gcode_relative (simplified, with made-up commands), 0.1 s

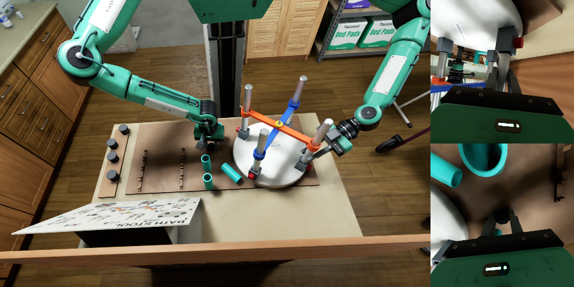R 447 -124 26, 0 0 -100, -19 -98 0, 31. L 585 205 129, 26 -83 -50, 95 30 0, 23. Base. Camera 916 -107 766, -54 0 -84, 8 100 -5

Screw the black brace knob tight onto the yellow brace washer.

T1 G91 G1 X0.3 Y0.9 Z7.0 A0.0 B0.0 C0.0 S26.3
T2 G91 G1 X0.0 Y0.0 Z0.0 A0.0 B0.0 C0.0 S20.3
